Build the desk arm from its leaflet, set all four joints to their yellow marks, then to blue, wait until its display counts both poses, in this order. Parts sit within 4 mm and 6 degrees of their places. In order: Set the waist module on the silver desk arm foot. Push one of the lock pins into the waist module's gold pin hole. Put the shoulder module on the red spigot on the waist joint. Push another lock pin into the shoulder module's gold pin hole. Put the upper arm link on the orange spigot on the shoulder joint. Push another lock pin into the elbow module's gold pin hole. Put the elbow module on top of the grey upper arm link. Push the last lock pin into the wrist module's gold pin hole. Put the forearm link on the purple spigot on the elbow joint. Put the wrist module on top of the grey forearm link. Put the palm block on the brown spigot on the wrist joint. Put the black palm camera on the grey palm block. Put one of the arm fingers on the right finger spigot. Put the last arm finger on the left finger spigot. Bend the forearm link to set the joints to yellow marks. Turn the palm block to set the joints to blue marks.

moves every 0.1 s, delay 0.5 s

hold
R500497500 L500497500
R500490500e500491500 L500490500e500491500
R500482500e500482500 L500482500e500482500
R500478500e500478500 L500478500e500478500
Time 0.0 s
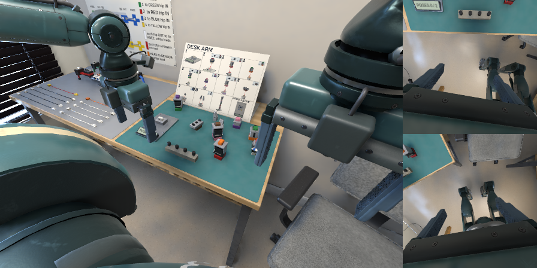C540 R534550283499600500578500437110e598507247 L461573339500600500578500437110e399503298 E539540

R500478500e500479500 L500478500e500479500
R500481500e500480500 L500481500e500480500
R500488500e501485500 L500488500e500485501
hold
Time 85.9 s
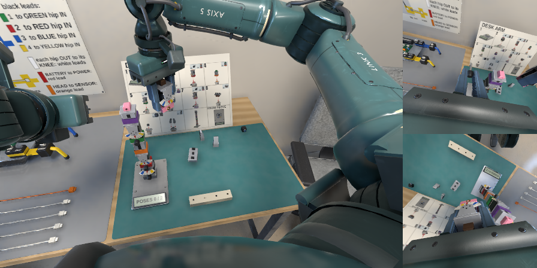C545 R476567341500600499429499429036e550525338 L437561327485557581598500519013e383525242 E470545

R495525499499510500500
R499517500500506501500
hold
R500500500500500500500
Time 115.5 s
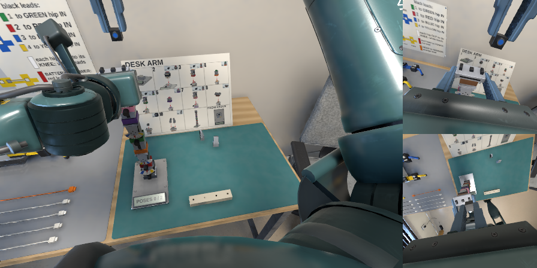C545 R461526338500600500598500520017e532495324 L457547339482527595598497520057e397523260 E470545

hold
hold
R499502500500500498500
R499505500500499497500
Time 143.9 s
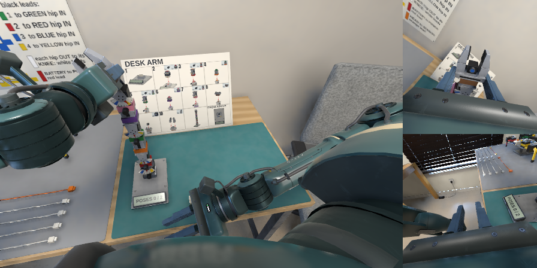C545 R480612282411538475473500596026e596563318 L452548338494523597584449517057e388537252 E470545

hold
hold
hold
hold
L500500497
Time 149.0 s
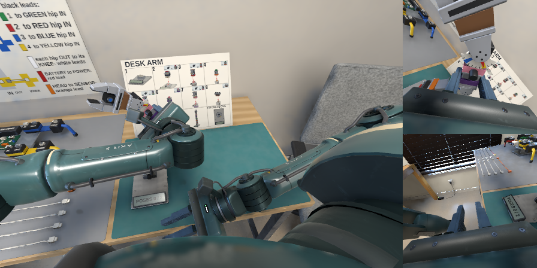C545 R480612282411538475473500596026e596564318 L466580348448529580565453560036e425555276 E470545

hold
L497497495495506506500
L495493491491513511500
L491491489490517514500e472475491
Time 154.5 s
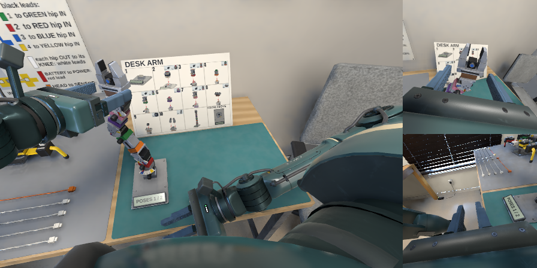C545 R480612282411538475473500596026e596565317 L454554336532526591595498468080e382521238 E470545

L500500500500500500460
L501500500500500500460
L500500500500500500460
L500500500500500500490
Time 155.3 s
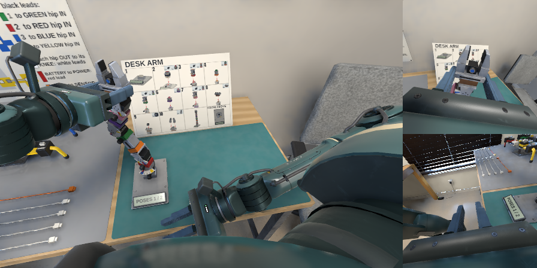C545 R480612282411538475473500596026e596565318 L455555340532525591595498468058e383522241 E470545

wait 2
L502500499502500506500e504493503
L504501498505500513500
L506501498507500520500
L508502498508499524500
L508503498509499527500e516482515
L508504497509500527500e518482515
L508505498509500527500e519484516
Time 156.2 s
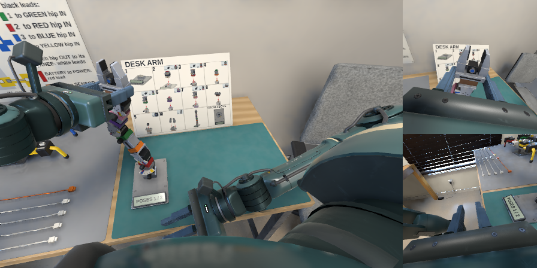C545 R480612282411538475473500596026e596564318 L456554339530525592595505468057e384521242 E470545

L507505498509500527500e521487517
L506506498510500527500e521489517
L505506498510500527500e522490517
L505507499509499526500e523492517
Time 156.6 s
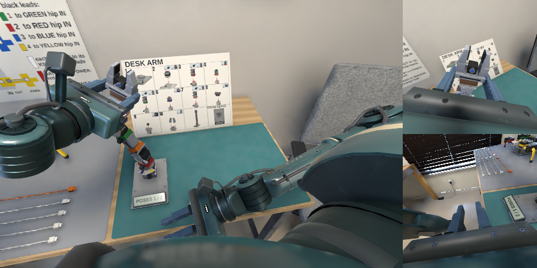C545 R480612283411538475473500596026e596564318 L459555338521523595586543471057e389515247 E470545

L504507499509499525500e523494516
L503506499507500521500
L502504500505500516500
L501502500503500509500
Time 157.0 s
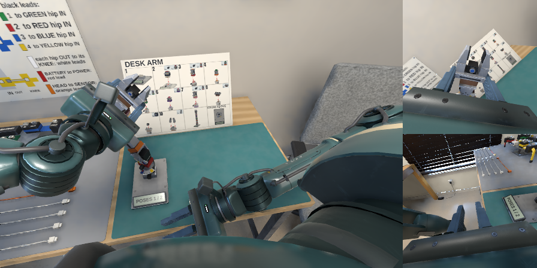C545 R480612282411538475473500596026e596564318 L462558337513516598561577480057e398509254 E470545

hold
L500499500
hold
L500499500501500500521
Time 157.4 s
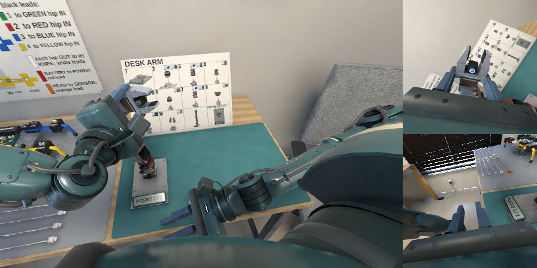C545 R480611282411538475473500596026e596564318 L464561336508508599531595490057e407506261 E470545

hold
hold
hold
L500501498
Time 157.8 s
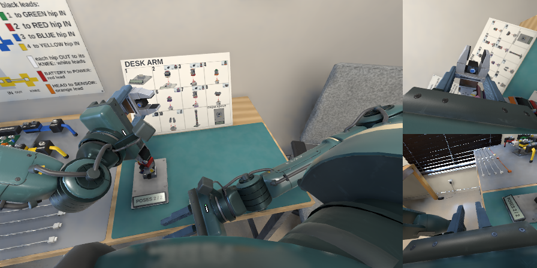C545 R480611282411538475473500596026e596564318 L464561336508507599526596491057e409506262 E470545

L499500488
L498499476
L497498465e494493492
L496497458e494492491
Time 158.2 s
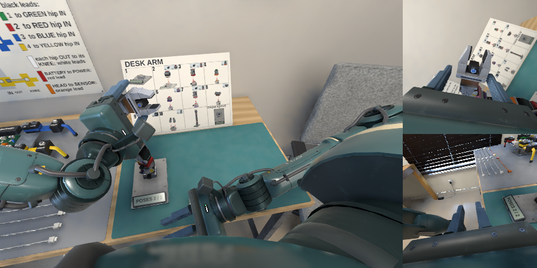C545 R480611283411538475473500596026e596564318 L464561337507506600526596492078e409506262 E470545

L497497458e493495492
L497499464e494499495
L498500480
L499500494
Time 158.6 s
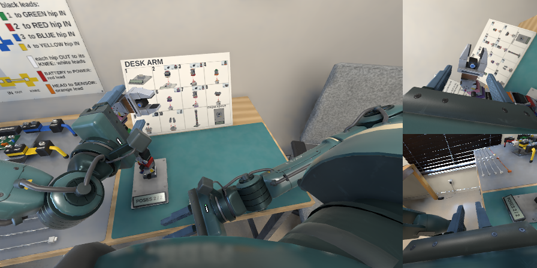C545 R480611282411538475473500596026e596564318 L463561329508506600526596492078e407505261 E470545

hold
hold
hold
hold
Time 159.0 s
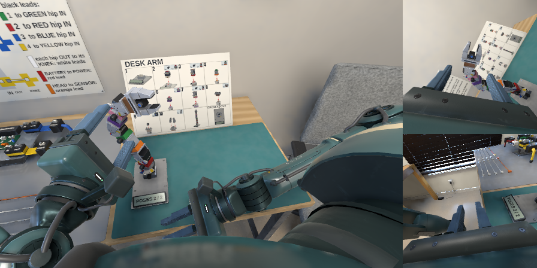C545 R480611282411538475473500596026e596564318 L462560313508506600526596492078e405503257 E470545

hold
hold
hold
hold
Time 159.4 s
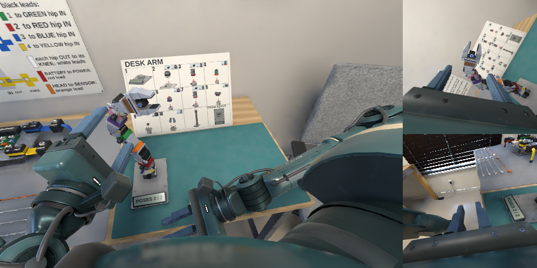C545 R480611282411538475473500596026e596564318 L462560312508506600526596492078e404503257 E470545

hold
hold
hold
hold
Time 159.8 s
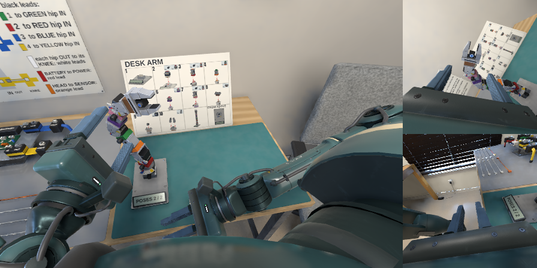C545 R480612282411538475473500596026e596564318 L462560312508506600526596492078e404503257 E470545

hold
hold
hold
hold
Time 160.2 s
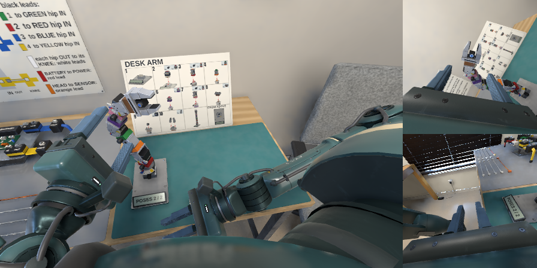C545 R480612282411538475473500596026e596564318 L462560312508506600526596492078e404504257 E470545

hold
hold
hold
hold
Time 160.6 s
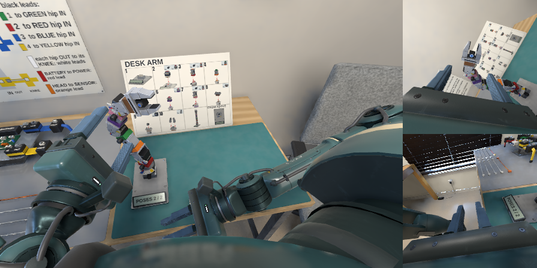C545 R480612282411538475473500596026e596564318 L462560312508506600526596492078e404504257 E470545

done
